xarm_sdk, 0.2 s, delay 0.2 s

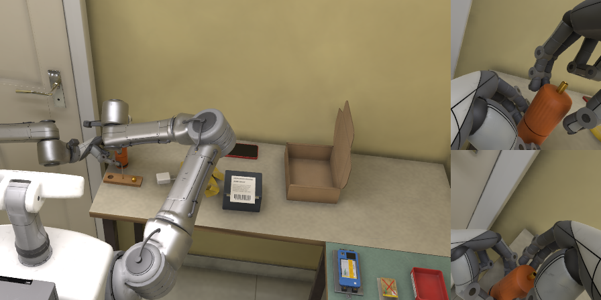R 694 12 98, 0 -1 -100, 99 15 0, 46, tips 13 20 134, 26 82 136, 6 82 136, -11 45 65. L 697 18 34, 3 -87 -49, -100 -3 -1, 34, tips 14 -25 134, 26 -75 135, 7 -75 135, -11 -47 60. Base. Camera -602 -423 1241, 76 5 -65, 12 -99 6
right.set_servo_cartesian([694.5, 12.0, 97.5, -179.8, 0.7, 98.8])
right.set_gripper_position(379)
right.move_thumb(13.5, 19.7, 134.2)
right.move_index(26.0, 82.0, 135.8)
right.move_middle(6.4, 82.3, 135.6)
right.move_ring(-10.7, 44.5, 65.1)
left.set_servo_cartesian([697.3, 17.6, 33.5, -179.4, -60.4, -88.9])
left.set_gripper_position(276)
left.move_thumb(14.4, -25.2, 133.8)
left.move_index(26.4, -75.0, 135.3)
left.move_middle(6.7, -75.1, 135.0)
left.move_ring(-11.1, -46.8, 60.4)
base.move(0.0, 0.0, 0.0)

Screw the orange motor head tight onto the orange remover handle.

right.set_servo_cartesian([697.0, 10.5, 96.8, -180.1, 0.0, 140.9])
right.set_gripper_position(381)
right.move_thumb(13.1, 19.6, 134.2)
right.move_index(25.8, 81.7, 135.8)
right.move_middle(6.3, 82.2, 135.6)
right.move_ring(-10.7, 43.7, 70.4)
left.set_servo_cartesian([697.8, 18.2, 23.8, -179.9, -59.9, -88.3])
left.set_gripper_position(157)
left.move_thumb(19.3, -67.3, 116.8)
left.move_index(23.4, -52.9, 128.3)
left.move_middle(5.7, -53.2, 126.3)
base.move(0.0, -0.1, 0.0)
